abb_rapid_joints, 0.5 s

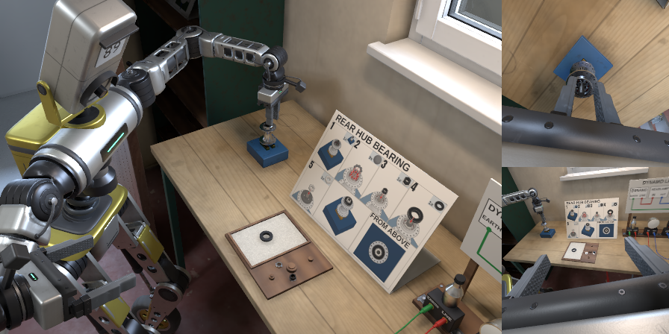R joints 17 64 47 103 -50 97 -32, 321 -373 441, 47 84 -26, 88 -46 10, 110. L joints 97 86 -94 102 -89 93 0, 372 462 158, 0 0 -100, -26 -97 0, 27. Torso joints 415. Base. Camera 664 -742 1019, -22 73 -65, 96 29 0
T_ROB_R: MoveAbsJ [16.5,64.4,47.1,102.6,-50.1,97.3,-31.7], vmax, fine, tool0;
T_ROB_R: g_MoveTo 110.0;
T_ROB_L: MoveAbsJ [96.7,86.4,-93.8,101.5,-88.9,92.8,0.4], vmax, fine, tool0;
T_ROB_L: g_MoveTo 26.7;
Set_torso [415.1];
Set_base [0.0,0.0,0.0];

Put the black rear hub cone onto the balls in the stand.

T_ROB_R: MoveAbsJ [16.6,64.7,46.9,102.4,-50.0,97.2,-31.6], vmax, fine, tool0;
T_ROB_L: MoveAbsJ [100.1,101.8,-90.7,118.6,-90.8,87.5,13.4], vmax, fine, tool0;
Set_torso [413.9];
Set_base [-0.1,0.0,0.0];
